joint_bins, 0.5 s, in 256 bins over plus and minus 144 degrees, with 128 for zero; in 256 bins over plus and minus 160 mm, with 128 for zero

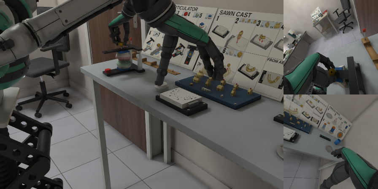R joints 83 87 -53 113 -99 75 -154, 496 -385 227, 1 0 -100, 100 0 1, 96, tips 15 -12 123, 21 106 124, 4 106 125, -13 107 122, -28 104 102. L joints -44 139 41 83 108 -107 159, 495 369 141, -1 -1 -100, 68 -73 0, 19, tips 15 -28 125, 25 -61 126, 6 -63 125, -10 -42 56, -22 -42 51. Torso joints 209. Base. Camera 276 -902 428, 21 89 -39, 97 -25 -5

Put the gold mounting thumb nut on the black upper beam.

128 128 128 128 128 128 128 255 128 128 128 128 128 128 128 128 128 128 128 128 128 128 128 127 128 128 128 128 129 128 12 128 128 128 128 128 128 128 128 128 128 128 128 128 128 128 128 128 128 128
